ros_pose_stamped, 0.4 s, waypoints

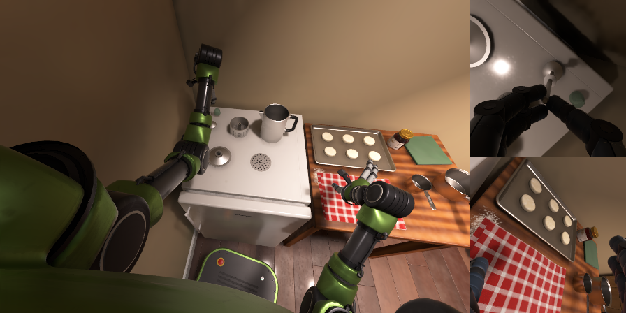R 542 -290 968, 84 -19 -51, 36 -51 78, 126, tips 0 -75 146, 12 74 147, -12 74 147. L 702 353 1016, -5 -1 -100, 70 71 -4, 0, tips 0 7 146, 12 -10 148, -12 -6 146. Base. Camera 101 23 1577, 52 18 -83, 32 -95 0
right_pose: {position: {x: 0.5419, y: -0.2904, z: 0.9678}, orientation: {x: 0.780, y: 0.383, z: 0.386, w: 0.310}}
right_gripper: {position: 0.1261}
right_thumb: {thumb_x: 0.0000, thumb_y: -0.0749, thumb_z: 0.1456}
right_index: {index_x: 0.0115, index_y: 0.0737, index_z: 0.1467}
right_middle: {middle_x: -0.0115, middle_y: 0.0737, middle_z: 0.1467}
left_pose: {position: {x: 0.7024, y: 0.3533, z: 1.0157}, orientation: {x: -0.379, y: -0.925, z: 0.015, w: 0.023}}
left_gripper: {position: 0.0000}
left_thumb: {thumb_x: 0.0000, thumb_y: 0.0072, thumb_z: 0.1458}
left_index: {index_x: 0.0115, index_y: -0.0098, index_z: 0.1480}
left_middle: {middle_x: -0.0115, middle_y: -0.0061, middle_z: 0.1457}
base: {forward: 0.0000, left: 0.0000, turn_left: 0.000}

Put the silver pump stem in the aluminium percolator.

right_pose: {position: {x: 0.5419, y: -0.2905, z: 0.9678}, orientation: {x: 0.780, y: 0.383, z: 0.387, w: 0.310}}
right_index: {index_x: 0.0115, index_y: 0.0736, index_z: 0.1468}
right_middle: {middle_x: -0.0115, middle_y: 0.0736, middle_z: 0.1468}
left_pose: {position: {x: 0.7143, y: 0.2659, z: 1.1480}, orientation: {x: -0.446, y: -0.895, z: 0.012, w: 0.023}}
left_thumb: {thumb_x: 0.0000, thumb_y: 0.0032, thumb_z: 0.1443}
left_index: {index_x: 0.0115, index_y: -0.0042, index_z: 0.1461}
left_middle: {middle_x: -0.0115, middle_y: -0.0057, middle_z: 0.1465}
base: {forward: -0.0002, left: 0.0000, turn_left: 0.000}
